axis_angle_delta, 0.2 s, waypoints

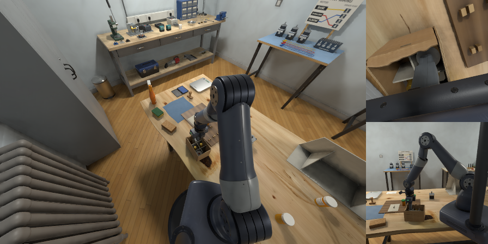R 446 197 70, 0 0 -100, 70 -72 0, 0. Base. Camera 12 175 810, 58 17 -79, 28 -96 0

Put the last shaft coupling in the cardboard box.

position: 0.0 0.0 0.6; rotation: 0.15 -0.88 0.46 0.1
base: 0.0 0.0 0.0
